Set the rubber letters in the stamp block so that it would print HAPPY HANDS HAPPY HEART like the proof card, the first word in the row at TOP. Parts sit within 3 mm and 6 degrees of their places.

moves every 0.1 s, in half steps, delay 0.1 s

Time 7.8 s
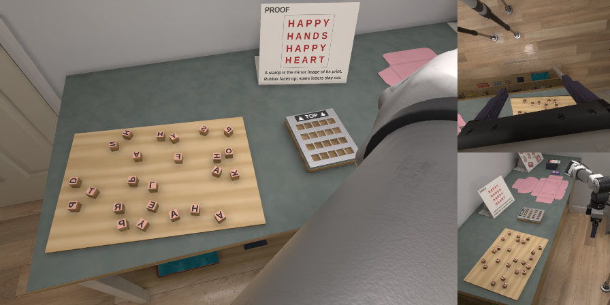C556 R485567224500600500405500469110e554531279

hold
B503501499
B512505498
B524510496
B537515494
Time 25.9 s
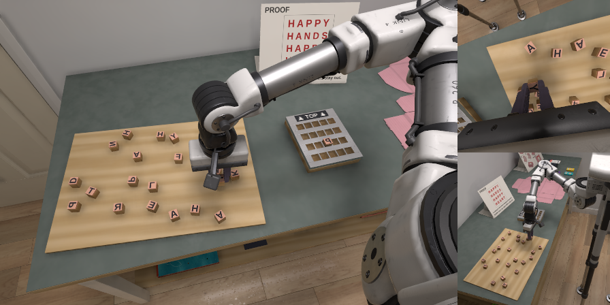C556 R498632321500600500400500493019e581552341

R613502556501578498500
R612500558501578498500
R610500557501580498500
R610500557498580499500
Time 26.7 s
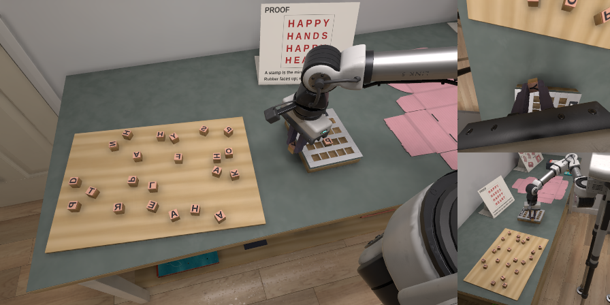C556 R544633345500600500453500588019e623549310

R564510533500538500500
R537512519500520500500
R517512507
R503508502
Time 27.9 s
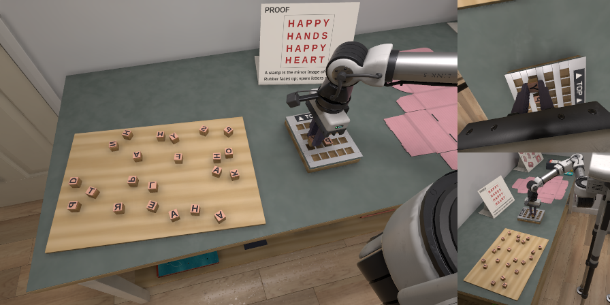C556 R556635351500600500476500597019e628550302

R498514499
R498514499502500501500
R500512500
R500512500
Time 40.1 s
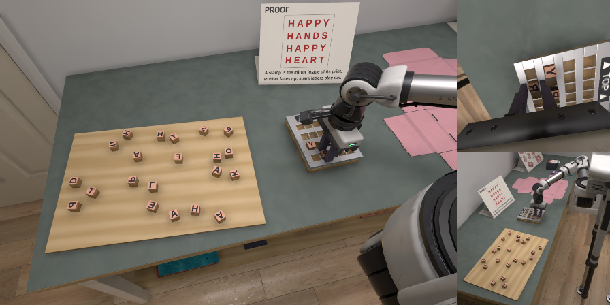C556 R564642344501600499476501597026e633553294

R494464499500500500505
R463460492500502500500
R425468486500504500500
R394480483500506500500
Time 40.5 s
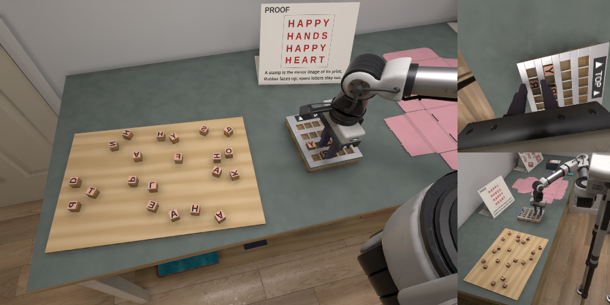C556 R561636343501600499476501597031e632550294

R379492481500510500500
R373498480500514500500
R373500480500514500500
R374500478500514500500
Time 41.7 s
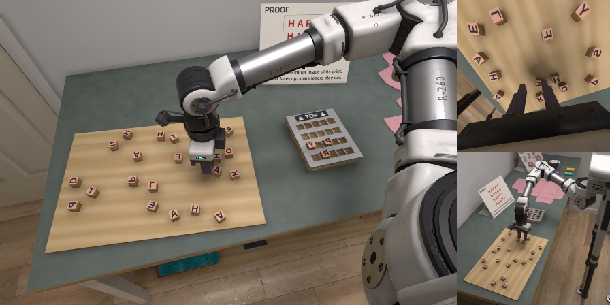C556 R484633329501600500505500600031e571552344

R373500480501514503500
R375500481502514501500
R373500480502514501500
R373500480502514501500
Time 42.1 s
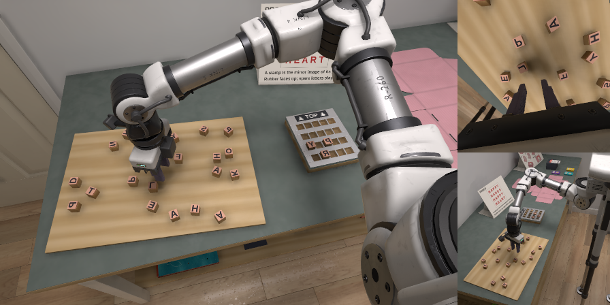C556 R458633325501600500515500599031e544555346

R375500481501514503500
R377504482501514503500
R383508483500512500500
R406518487500508500500
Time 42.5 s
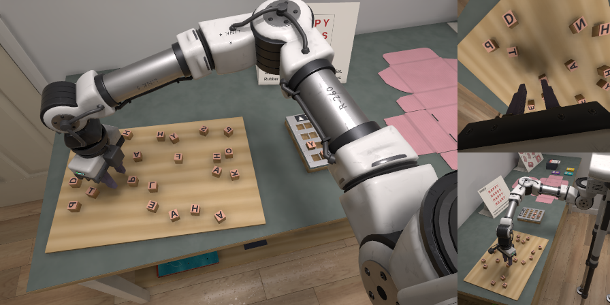C556 R431633320500600500525500597031e519558341

R432524493502504501500
R464524498
R487518499501502503500
R497510501
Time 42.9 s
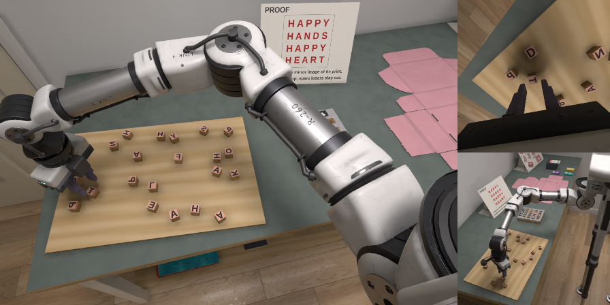C556 R416638317501600500529500596031e504563334

hold
hold
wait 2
R500508500
R500516500
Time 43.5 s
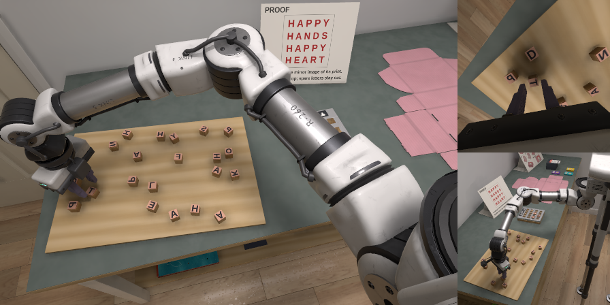C556 R416639317500600500530500595031e504563334

R500520500
R500520500
R500518500
R500512500
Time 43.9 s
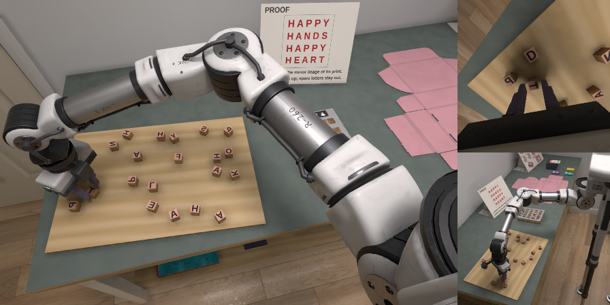C556 R416643317500600500530500595031e504565334

R500508500
hold
hold
R500500500500498500469
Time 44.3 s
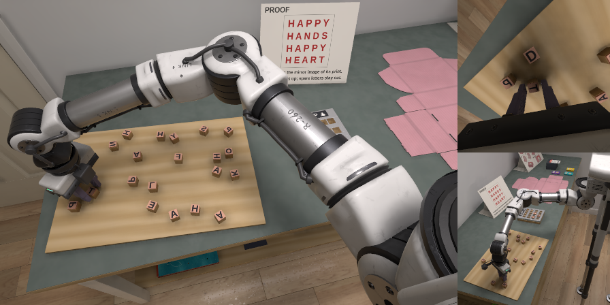C556 R416645317500600500530500595031e504566334

hold
R500500500500500500500
hold
hold
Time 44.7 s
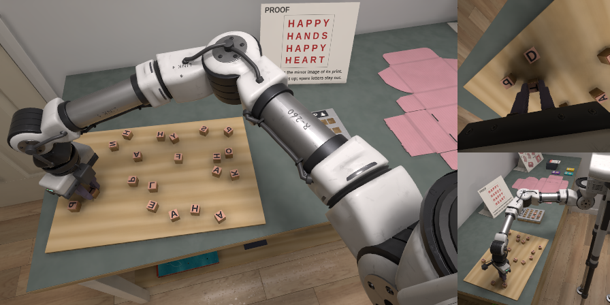C556 R416645317500600500529500596019e504566334

hold
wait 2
R500482500
R503462502
R527444506
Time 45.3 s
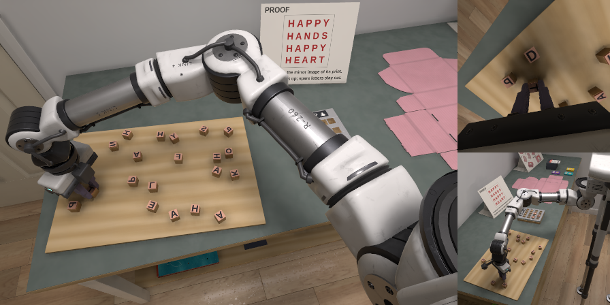C556 R416642317500600500529500596019e504566334

R555442509500498500500
R587458513500494500500
R610480518498490499500e605480542
R622494520498486499500e616486539
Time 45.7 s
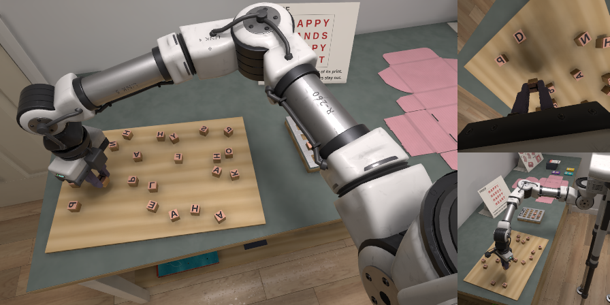C556 R429633319499600501527500596019e514558339

R627500520499484497500e618488531
R627500520499484497500
R625500519498486499500
R625500519498486499500
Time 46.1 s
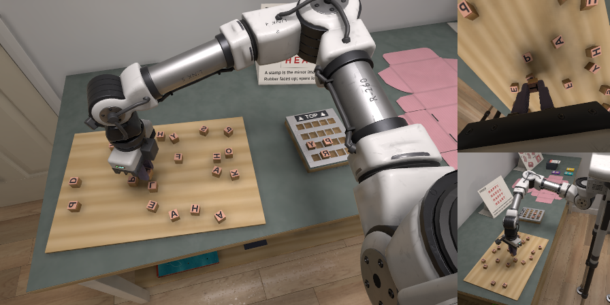C556 R455632324499600500516500599019e539555346

R625502519498484499500
R625502519498484499500
R627500520501484498500
R626500522501484498500
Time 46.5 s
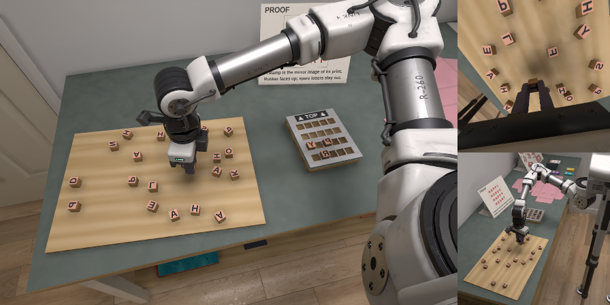C556 R481632329499600500506500600019e565553345

R624500521500486500500
R622500520498486499500
R622500520498484499500
R624500521500484500500
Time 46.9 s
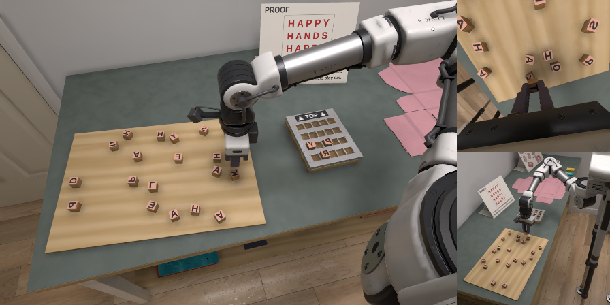C556 R507632333500600500495500600019e592551336

R624500521500486500500
R624500521501486498500
R622500520501486498500
R618502520500486500500
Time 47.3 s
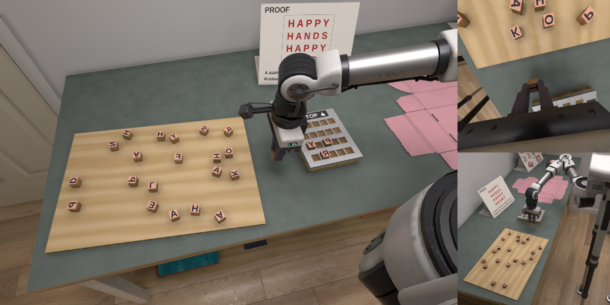C556 R533632338500600500484500599019e616549318

R612504519500488500500e567508405
R592508516501492498500
R569512512501494498500
R540514507
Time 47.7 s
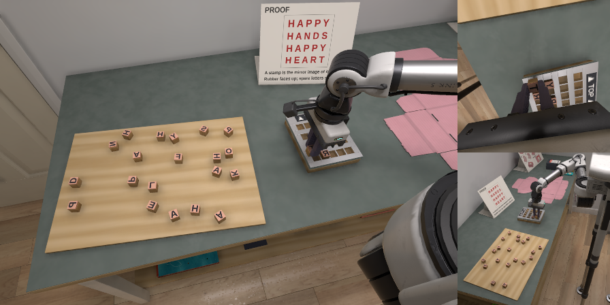C556 R554633342500600500477499597019e630550299

R519512504
R506506501
hold
hold
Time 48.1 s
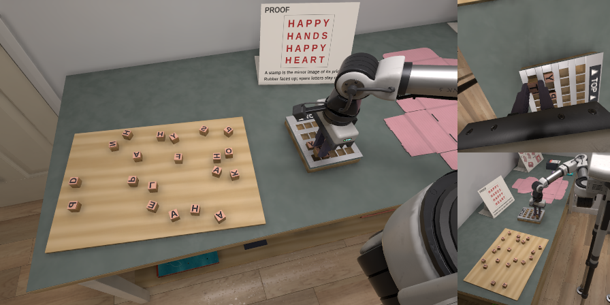C556 R559635343500600500476500597019e632551295

hold
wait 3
R498506499498500499500
R498512499
R498514499499500497500
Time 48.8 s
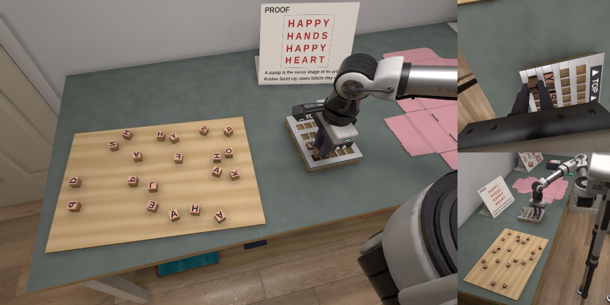C556 R558636343500600500476500597019e632551296

R498514499
R498512499
R500512500
R500512500
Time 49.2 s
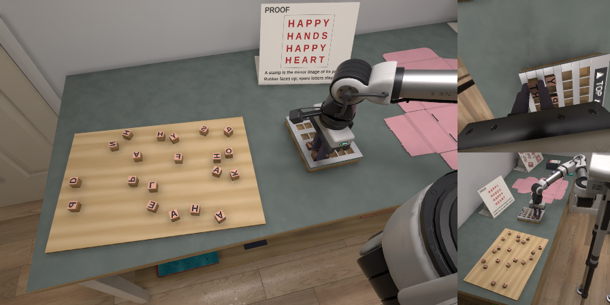C556 R558639342501600500476501597019e631552297

R500514500
R500516500
R500510500
hold
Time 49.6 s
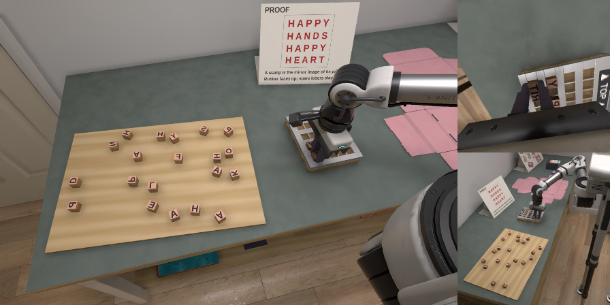C556 R558641342501600500476501597019e631554298

hold
hold
R500502500500500500510
R500502500500500500507
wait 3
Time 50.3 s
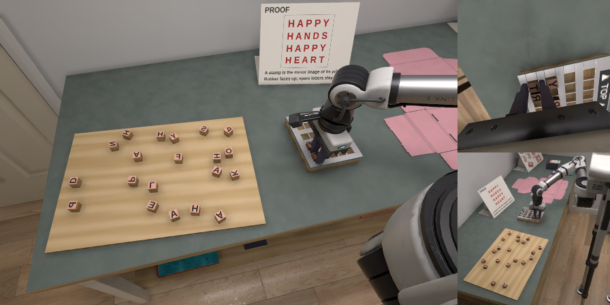C556 R558642342501600500476501597026e631554298

hold
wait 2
R500482500
R495464501500498500505
R464458507500496500500
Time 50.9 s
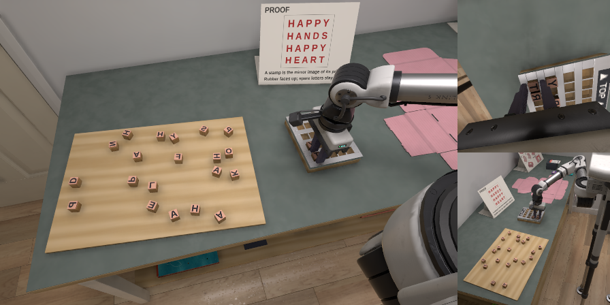C556 R558640342501600500476501597026e631553298

R428466512500492500500
R399480518500484500500
R384492521500476500500
R377498521499472502500
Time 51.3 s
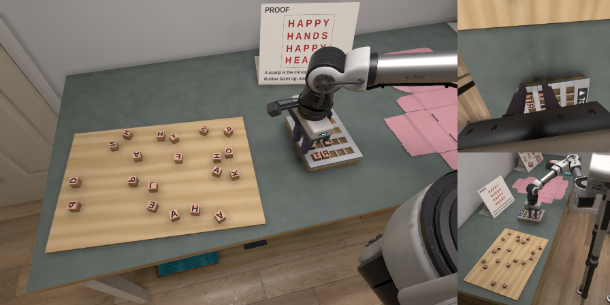C556 R542634345501600500467501595031e624550308

R377500521501470503500
R377500521502470501500
R377500521502470501500
R377500521500470500500
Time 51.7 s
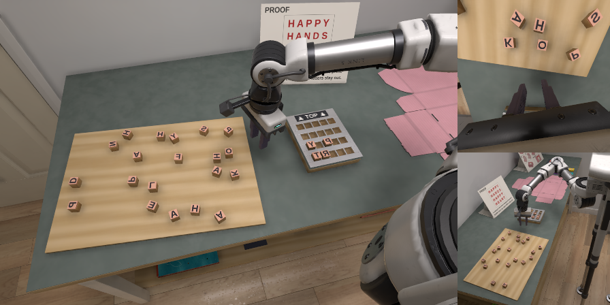C556 R516633349501600500448500585031e605553329

R377502521499470502500
R377500521501470503500
R377500521502468501500
R377500521502468501500
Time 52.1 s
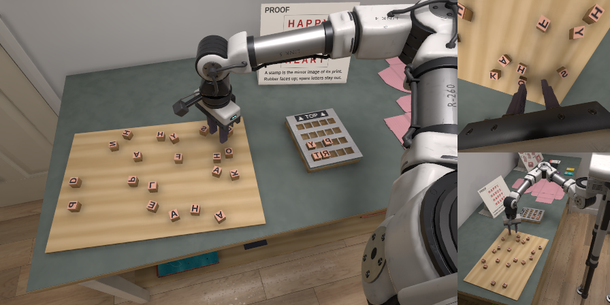C556 R490633353501600500431500572031e582556342

R376500523502470501500
R378500524501470503500
R378500524501470503500
R378500524502470501500
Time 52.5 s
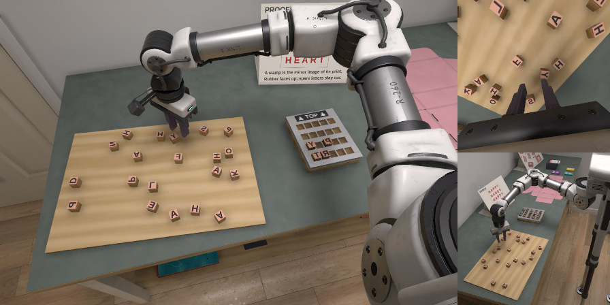C556 R464633357500600500416500555031e557559347

R376502523502470501500
R381504521502470501500
R390508522502474501500
R411518518502480501500
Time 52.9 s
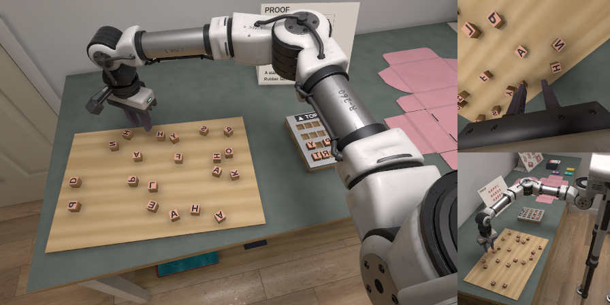C556 R439634361501600500407501536031e531564345

R436526514502488501500
R467524509501494503500
R489516507
R500508504
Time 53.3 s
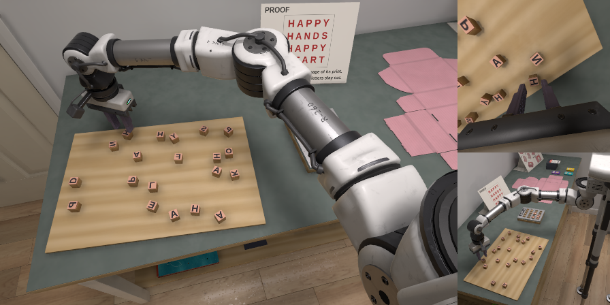C556 R427638362500600500404500528031e515569340

hold
hold
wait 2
R500508500
R501516498
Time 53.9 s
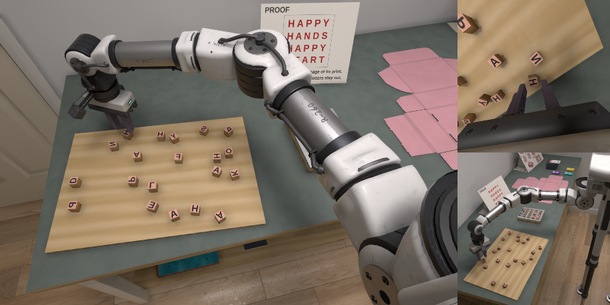C556 R427639363500600500404500528031e515569340

R501520498
R500520500
R500516500
R500514500
